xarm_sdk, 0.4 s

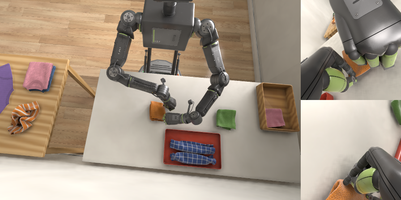R 448 59 16, 23 -28 -93, -4 95 -30, 0, tips 9 51 119, 20 33 118, 7 44 67, -10 40 59, -21 40 54. L 531 67 20, 1 -31 -95, -4 95 -31, 0, tips 15 -43 124, 16 -55 126, 7 -43 69, -10 -41 61, -21 -40 56. Base. Camera 750 -16 1125, -29 -3 -96, -12 99 0
right.set_servo_cartesian([447.6, 59.5, 16.1, -162.0, 12.2, -173.4])
right.set_gripper_position(0)
right.move_thumb(9.5, 51.0, 118.7)
right.move_index(19.9, 32.9, 117.7)
right.move_middle(6.6, 44.0, 67.2)
right.move_ring(-9.8, 40.2, 59.4)
right.move_little(-21.1, 39.7, 53.6)
left.set_servo_cartesian([531.3, 66.9, 19.6, -162.2, -0.3, -177.8])
left.set_gripper_position(0)
left.move_thumb(14.7, -42.9, 124.1)
left.move_index(16.3, -55.5, 125.6)
left.move_middle(6.6, -43.5, 69.4)
left.move_ring(-9.7, -40.6, 61.3)
left.move_little(-20.7, -39.7, 55.6)
base.move(0.0, 0.0, 0.0)

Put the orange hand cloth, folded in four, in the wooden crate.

right.set_servo_cartesian([447.7, 59.2, 20.6, -162.0, 12.2, -173.4])
right.move_thumb(17.7, 67.6, 110.4)
right.move_index(22.9, 19.3, 108.0)
right.move_middle(6.6, 44.0, 63.3)
right.move_ring(-9.8, 41.2, 57.0)
right.move_little(-21.1, 40.7, 51.6)
left.set_servo_cartesian([530.4, 67.6, 20.2, -162.5, -0.3, -177.9])
left.move_thumb(19.5, -74.0, 107.6)
left.move_index(22.6, -23.9, 108.1)
left.move_middle(6.6, -43.5, 64.6)
left.move_ring(-9.7, -41.1, 58.0)
left.move_little(-21.0, -40.1, 53.0)
base.move(0.0, -0.1, 0.0)
